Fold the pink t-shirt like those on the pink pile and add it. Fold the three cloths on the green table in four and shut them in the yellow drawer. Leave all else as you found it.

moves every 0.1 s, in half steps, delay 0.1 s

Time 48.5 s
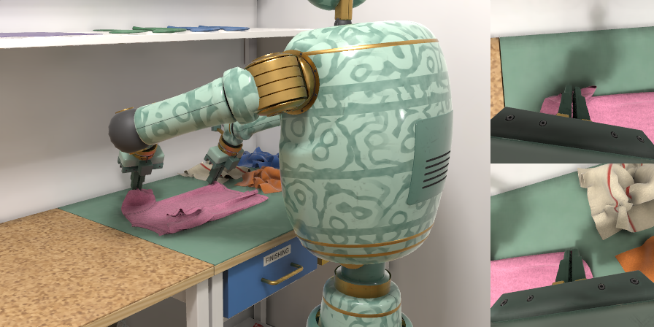C514 R473623680460584535566500575003e563562684 L423615641474586543586501551004e438558545

R512488491 L524478478502484500500
R514490489501500504500 L523482476502484500500
R514492490503500503500 L525488476500482500500
R514496490503500503500 L526492473500480500500
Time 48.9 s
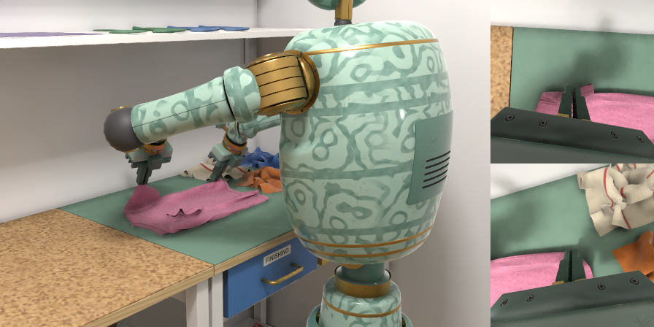C514 R476620678458583537566500575003e566562685 L428611636469586541579500561004e437557542

R514498489503500503500 L528498473500480500500
R514500489503500503500 L528502473500480500500e497498497
R514500489503500503500 L526504473500480502500
R514500489503500503500 L526506473500482502500
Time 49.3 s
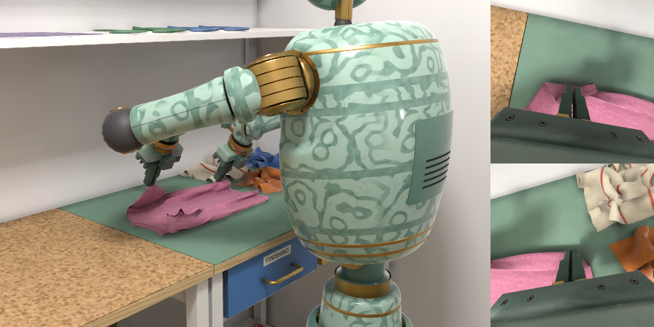C514 R479620676456581538566500575003e568563685 L434610630462585536569500572004e437557541

R516500488503500503500 L528508471500482500500
R516502488503500503500 L528508471500480500500
R514502489503500503500 L526508473498480500500
R514502489503500503500e506500501 L526508473498482500500
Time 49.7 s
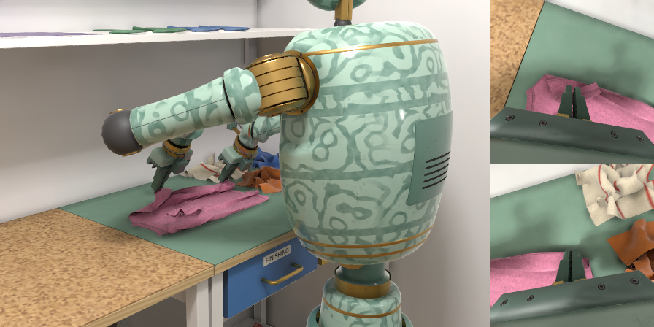C514 R482621674454579540566500575003e570565685 L439612625458585531559500581004e437559540

R514504489503500503500 L526510473500484500500
R514504489502500501500 L528512473500486502500
R514506489502500501500 L526516473500486502500
R514508489503500503500 L525518476500486500500
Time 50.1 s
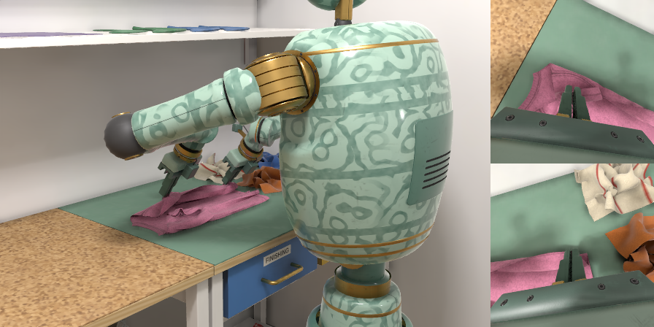C514 R485621672452577542566500575003e572565685 L445614619453585526549500587004e438561540

R512508489 L525520476500488500500
R512508491502500501500 L523520476500488502500
R512510491502500501500 L521522476500488502500
R510510491 L522522478498488500500
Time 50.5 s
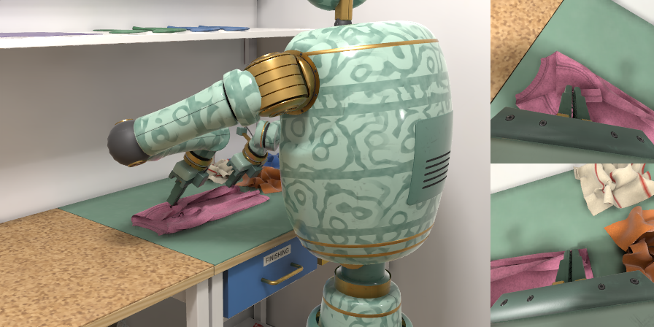C514 R488624669451576543566500575003e574568684 L451619613450584521539500592004e440565541

R509508494500500502500 L519518483498490500500
R507506496500500502500 L513514487500494500500
R503504497
L501502498
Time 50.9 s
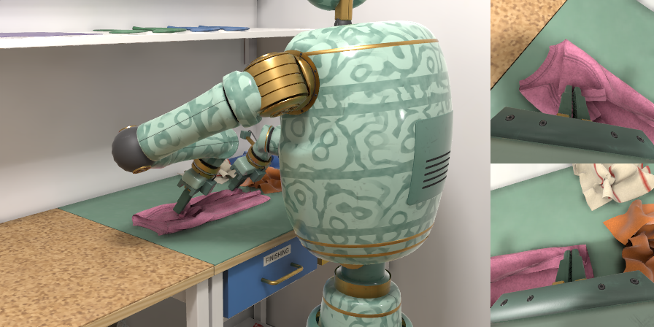C514 R489625668450575543566500575003e575569684 L454623610449584518533500594004e441568541

L502500500e497494505
hold
hold
hold
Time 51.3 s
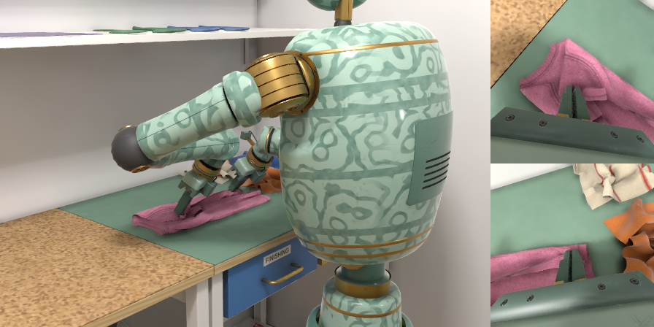C514 R489625668450575543566500575003e575569684 L454623610449584518533500594004e441567541

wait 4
R502498500502500500510 L501498498500500500504
R504496499502500501517 L503498497500500500515
R503494497 L505496497
R503492497500500500506 L507496496500498500507
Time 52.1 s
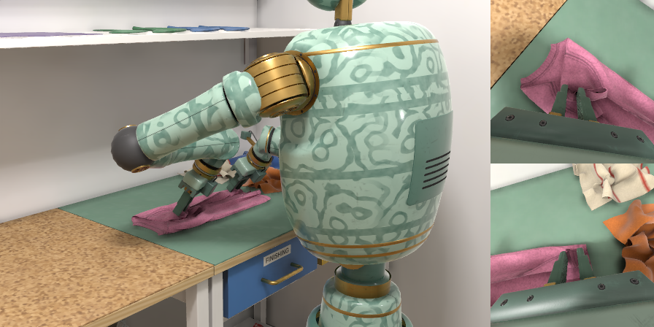C514 R490625668449574544566500575020e575570684 L455623609449584518533500594019e441567541

R503494497 L505496497
R501496498 L503496497
hold
hold
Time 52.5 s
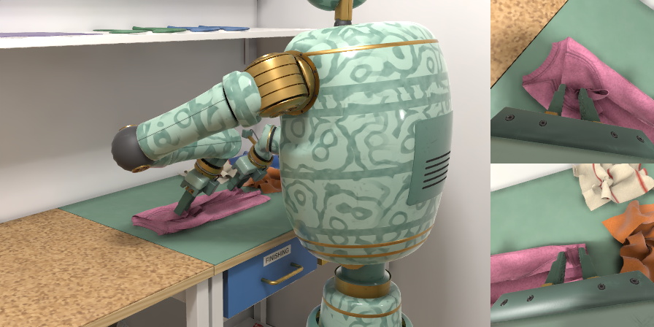C514 R490624667450574544566500575026e575569684 L456622609449584518533500595026e441567542

hold
R502498500
L502498500
R502488500498500499500 L502490500499504496500
R504476499495500495504 L504480499498510490503
R507464502491502490500e495470514 L506468501494514485500
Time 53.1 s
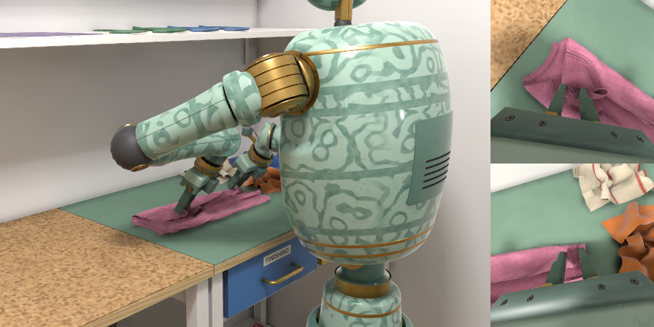C514 R490621667451576543566500575030e575568685 L456620609452586518536500593028e440565540

R508458508489500486500e498460517 L508462506491516481500
R510456518488498484500e507456519 L511460514491516480500
R513458530488496484500 L516460523489516478500
R515462544489494486500 L522464534489516480500
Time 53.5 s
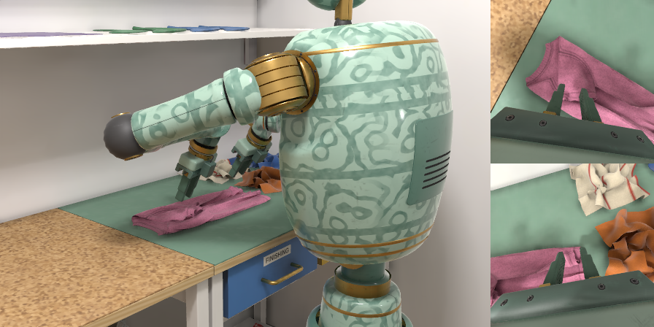C514 R492613670458583536565500576030e576561688 L458613611466592517546500589029e438560540

R515466556489494486500 L529470543490514482500
R515470562489494488500 L531474544490512484500
R515474564491494488500 L532478546490510484500
R516482566491494488500 L534484547490510484500
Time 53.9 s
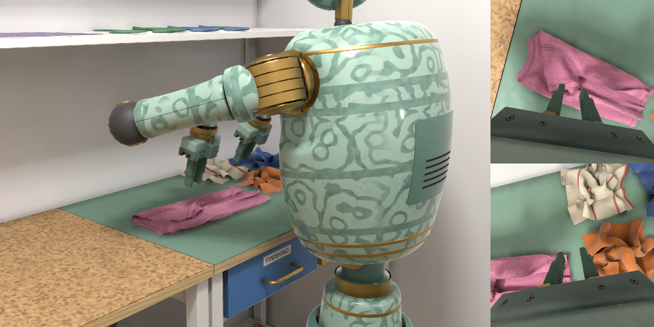C514 R496606684466590526561500579030e583551692 L465606621482598511555501583029e440555552

R514484569491494488500 L534490549492512485500
R514488569491492488500 L538496548493510487500
R512490567493492487500 L540498546494508491500
R510492569493492489500 L544500545494506491500
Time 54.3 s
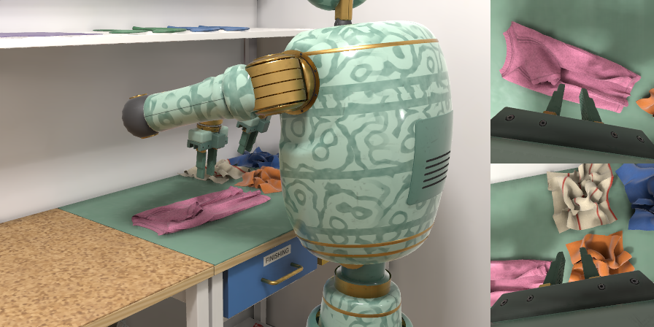C514 R499603699473595518556500583030e585548693 L473605632492599506561500579029e445553564

R508494570493492489500 L545502543494506493500e534508549
R508494570493492489500 L549504540496506493500
R508496566496492491500 L548504538496506493500
R505498554496492493500 L540504531497504495500
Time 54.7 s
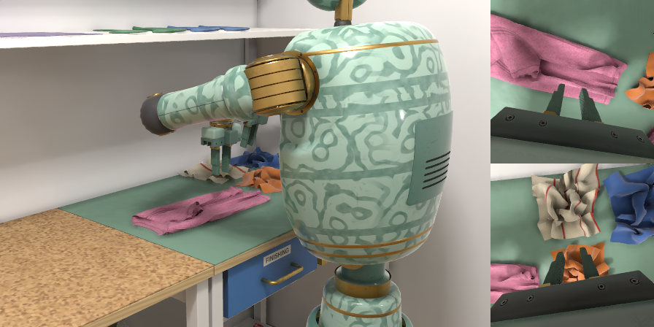C514 R500602714479597512551501586030e582547693 L483606641498600502565500576029e453554575

R505498540499494494500 L530504522497504497500
R503498520 L515502511
hold
hold
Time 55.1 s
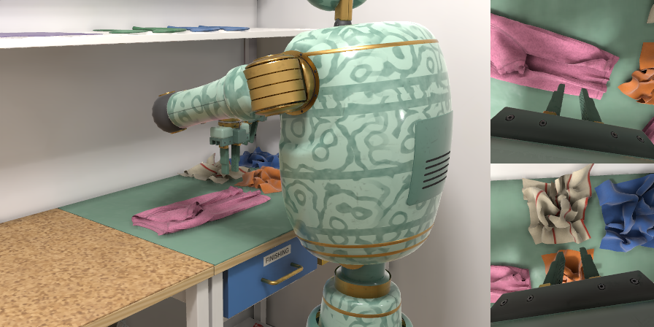C514 R501602720481598510549500587030e580547693 L487606644500600500566500575029e457555579

hold
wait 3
L498498499
hold
hold
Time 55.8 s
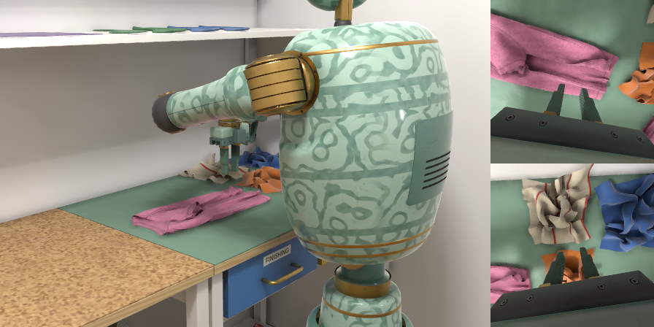C514 R501602720481598511549500587030e580547693 L487606644500600500566500575029e456555578

hold
L506504507
L512508516
L518514524
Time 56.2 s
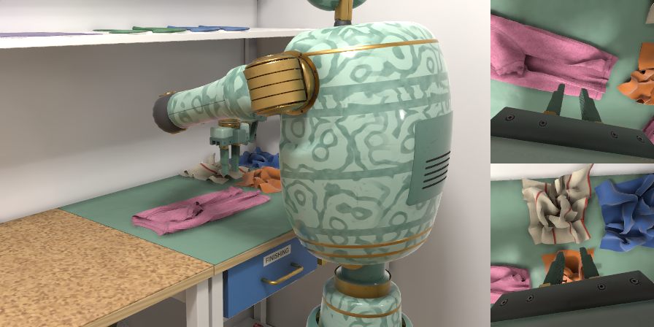C514 R501602720481598511549500587030e580547693 L488607645500600500566500575029e457555579

L522518532500502498500
L524522533
L522524534500502500503
L522526532
